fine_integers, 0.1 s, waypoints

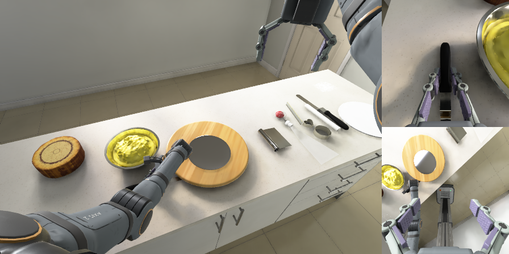R 607 13 1456, 0 0 -100, 0 -100 0, 106. L 440 376 924, -44 51 -74, 76 65 0, 22. Camera 130 35 1676, 65 29 -70, 41 -91 0
60721,1316,145592,31394,-2,-44,10595,44049,37619,92353,-10211,-22171,-3945,2249

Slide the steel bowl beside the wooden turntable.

60672,1283,145537,31405,0,-22,10597,44020,37604,92284,-10218,-22192,-3965,17
